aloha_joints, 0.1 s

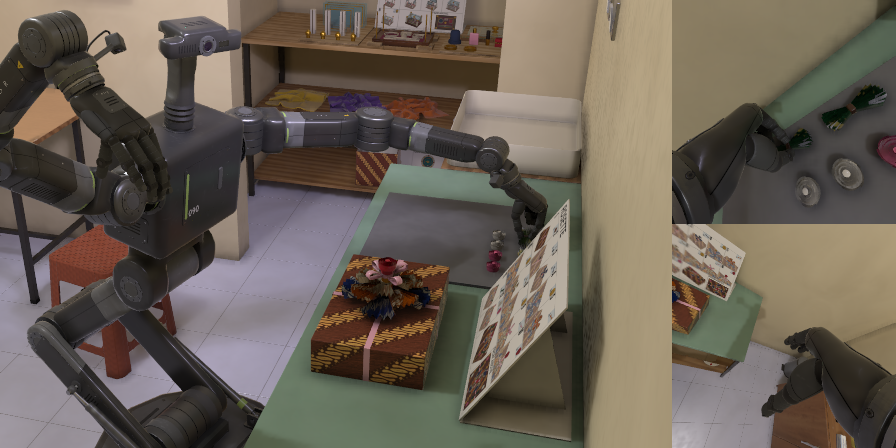R joints 19 125 28 74 120 -96 1, 353 -483 482, 0 0 -100, 100 0 0, 96, tips 15 -12 123, 21 106 124, 4 106 125, -13 107 122, -28 104 102. L joints 91 50 -86 44 81 -49 11, 677 526 24, 0 0 -100, -97 -26 0, 2, tips 15 -33 124, 16 -57 126, 7 -44 69, -10 -40 61, -21 -39 55. Torso joints 199. Base. Camera 1149 -1321 977, -43 78 -45, 87 49 1
[1.583, 0.872, -1.499, 0.764, 1.413, -0.859, 0.199, 0.02, 0.015, -0.033, 0.124, 0.016, -0.057, 0.126, 0.007, -0.044, 0.069, -0.010, -0.040, 0.061, -0.021, -0.039, 0.055, 0.326, 2.174, 0.487, 1.286, 2.096, -1.669, 0.022, 1.00, 0.015, -0.012, 0.123, 0.021, 0.106, 0.124, 0.004, 0.106, 0.125, -0.013, 0.107, 0.122, -0.028, 0.104, 0.102, 0.199, 0.000, 0.000, 0.000]

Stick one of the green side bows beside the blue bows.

[1.596, 0.878, -1.498, 0.778, 1.407, -0.874, 0.206, 0.00, 0.016, -0.045, 0.121, 0.018, -0.044, 0.122, 0.007, -0.044, 0.067, -0.010, -0.040, 0.059, -0.021, -0.039, 0.053, 0.326, 2.174, 0.487, 1.287, 2.096, -1.670, 0.022, 1.00, 0.015, -0.012, 0.123, 0.021, 0.106, 0.124, 0.004, 0.106, 0.125, -0.013, 0.107, 0.122, -0.028, 0.104, 0.102, 0.199, 0.000, 0.000, 0.000]
